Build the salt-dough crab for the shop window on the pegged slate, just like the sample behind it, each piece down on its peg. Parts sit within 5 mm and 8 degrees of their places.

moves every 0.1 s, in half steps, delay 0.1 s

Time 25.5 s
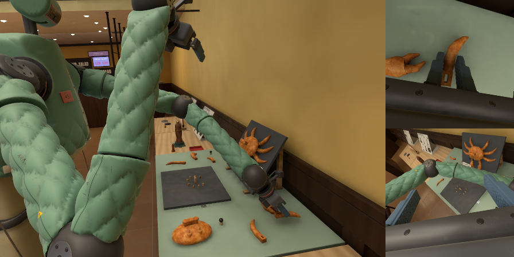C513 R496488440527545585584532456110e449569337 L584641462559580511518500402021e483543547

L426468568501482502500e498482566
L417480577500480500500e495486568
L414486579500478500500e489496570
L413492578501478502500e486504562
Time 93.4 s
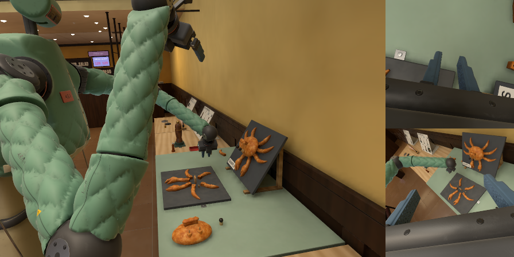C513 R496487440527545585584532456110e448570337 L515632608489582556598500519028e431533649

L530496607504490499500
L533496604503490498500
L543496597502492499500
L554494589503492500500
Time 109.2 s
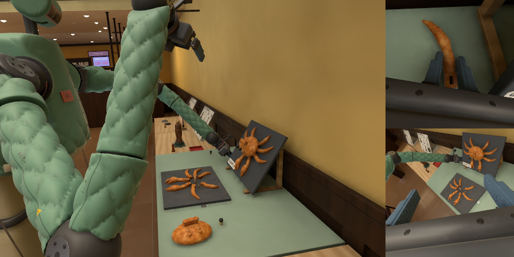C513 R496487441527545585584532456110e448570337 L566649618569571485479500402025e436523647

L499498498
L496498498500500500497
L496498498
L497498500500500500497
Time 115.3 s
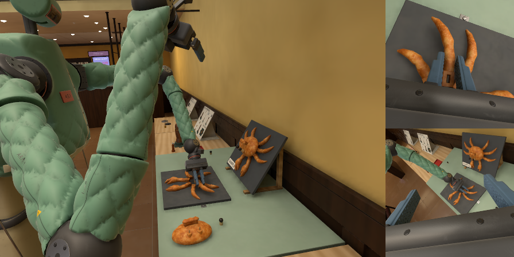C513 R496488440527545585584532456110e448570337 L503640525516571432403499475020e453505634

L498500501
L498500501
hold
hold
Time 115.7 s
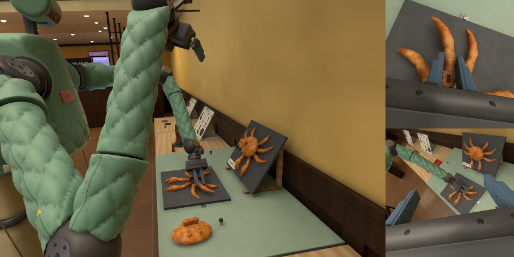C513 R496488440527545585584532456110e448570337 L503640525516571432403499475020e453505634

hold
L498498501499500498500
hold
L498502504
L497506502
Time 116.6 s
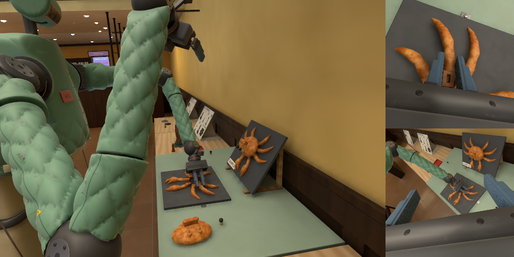C513 R496487440527545585584532456110e448570337 L503642524517571431403499476020e452508635

L500506503
L498504504
hold
L498500501500500500497
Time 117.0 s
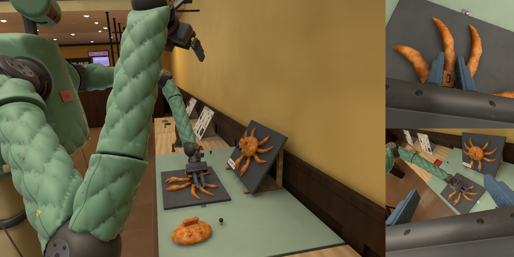C513 R496487440527545585584532456110e448570337 L503645525517571431403499475020e452510635

hold
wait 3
L498498501502500499505
hold
hold
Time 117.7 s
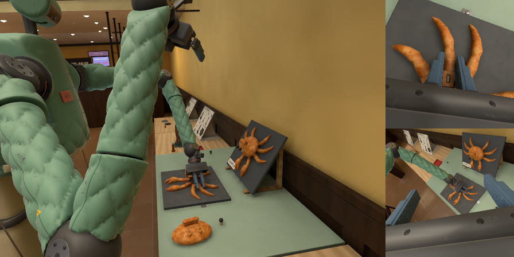C513 R496488440527545585584532456110e448570337 L503645525517571431403499475020e452511635

L497498502
L497490502
L497474500
L497456512500496500500
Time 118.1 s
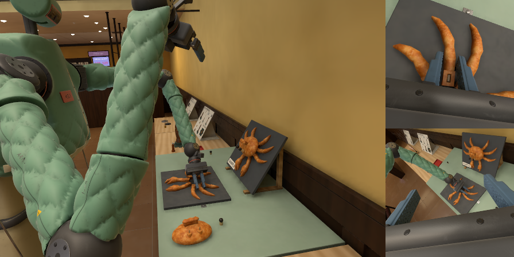C513 R496488440527545585584532456110e448570337 L503645525517571432403499475025e452510635

L494440536500486500500
L488440568500472500500
L484450598500460500500
L483462613500454500500
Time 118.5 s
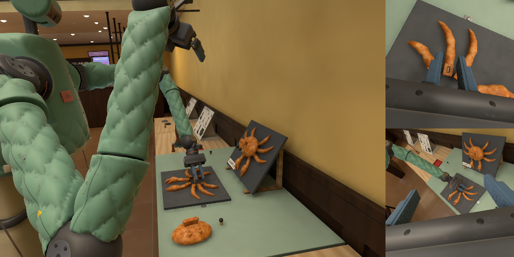C513 R496488440527545585584532456110e448570337 L503634532524571434406499465025e444501643

Re505502506 L485468617499450498500e382516580
L485470617499446498500e371528578
L485474609500446500500e383532560
L486474607500444500500e381534554
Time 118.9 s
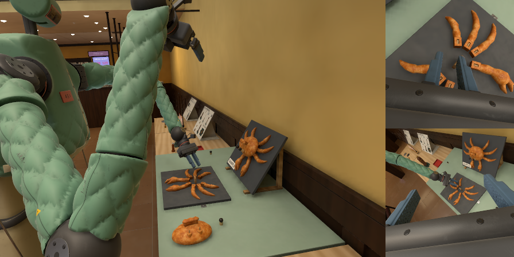C513 R495487440527545585584532456110e448570337 L500628554544571445422500437025e418503661

L487474598500446500500e390542540
L487474598500444500500e403534530
L489470597502444499500
L486476597502444499500
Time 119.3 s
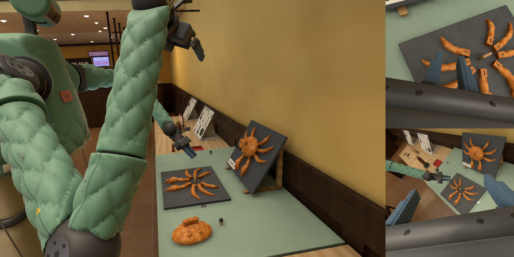C513 R496487441527545585584532456110e448570337 L497622576562571467454499411025e392510672

L487474595502444499500
L488474593502446499500
L489472597502444499500
L487472598502444499500
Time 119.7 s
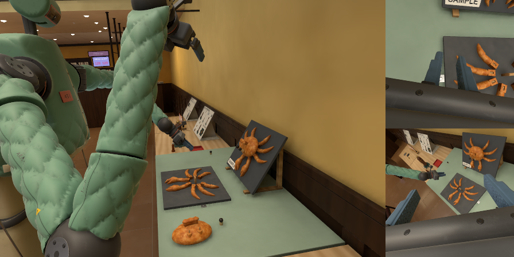C513 R496487441527545585584532456110e449570338 L494616601570571499498500400025e377511675

L485472599500444500500e487490502
L486472604500444500500
L487470605502446499500
L485470612503446500500
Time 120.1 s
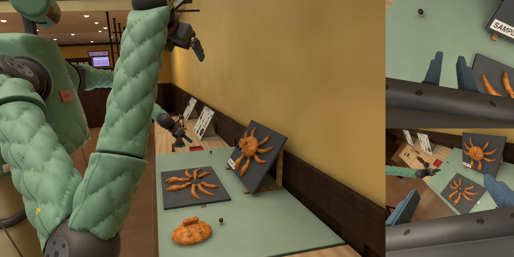C513 R496487441527545585584532456110e448570337 L492611623565571527539499408025e370509676

L484468618501448502500
L486470607500456500500
L489474587502466499500
L491480563503476500500
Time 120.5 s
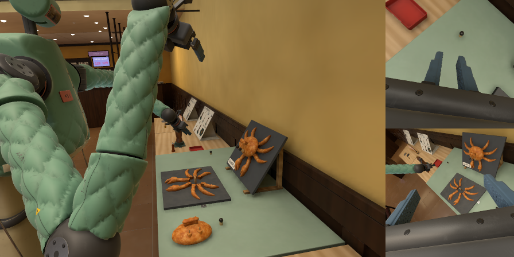C513 R496487441527545585584532456110e448570337 L489605647551571549569500428025e364507677

L495486538501486502500
L497490520500492500500
hold
hold
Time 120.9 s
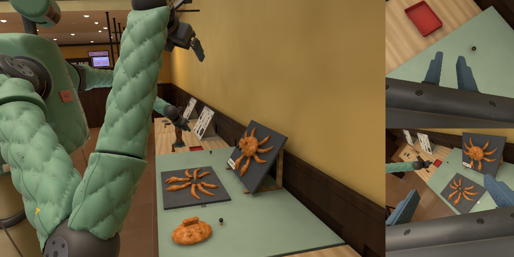C513 R496487441527545585584532456110e448570337 L488603657544571555578500437025e362507677

hold
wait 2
L498496494
hold
hold
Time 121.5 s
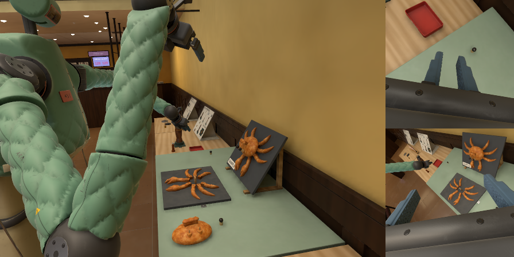C513 R496487441527545585584532456110e448570337 L488603657544571555578500437025e362507677

hold
hold
L499496496
L501498492
L506498488500502500500
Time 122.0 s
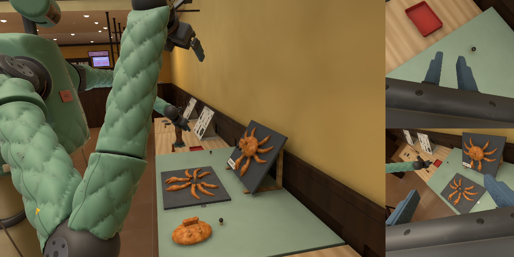C513 R496487441527545585584532456110e448570337 L488603657544571555578500437025e362507677

L512498482
L512500476501502502500e542500497
L516502471e551498495
L521502468501504502500
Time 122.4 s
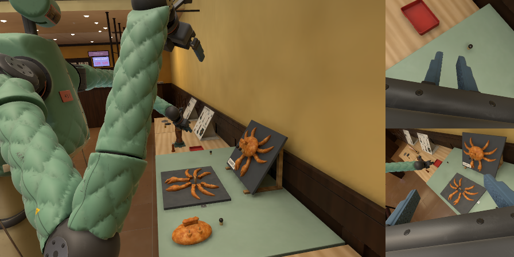C513 R496487441527545585584532456110e448570337 L491604653544571555577501436025e366507677

L522504462501504502500
L524504455501504502500
L527504451501504502500
L530506446501504502500
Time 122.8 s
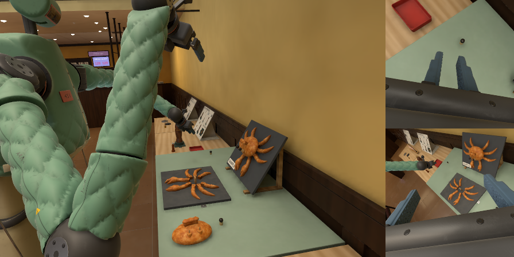C513 R496487441527545585584532456110e448570337 L496605645545571554575502434025e375508675

L529508442501506502500
L531510433501506502500
L530510429501506502500
L531510423501506502500
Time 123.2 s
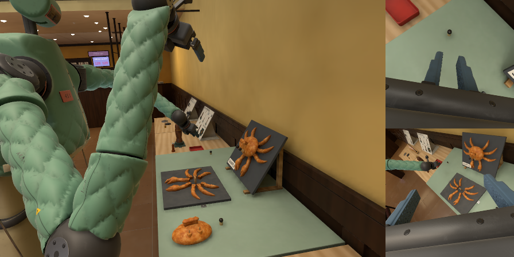C513 R496487441527545585584532456110e448570337 L503608632546571553572504431025e387510673

L530510422501506502500
L531510413501508502500e591512466
L529512410503508500500e592512463
L528512406503508500500e588524458
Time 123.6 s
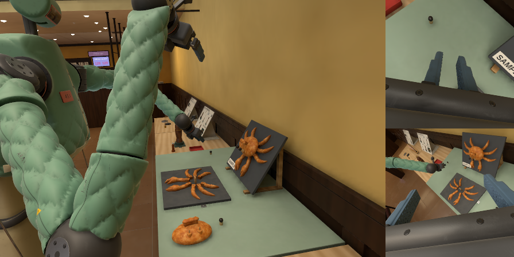C513 R496488441527545585584532456110e449570337 L510611615548571551569506428025e403513668

L526514400501508502500e591528452
L522514398501508502500e588522451
L520514394500508500500
L517514387500508500500
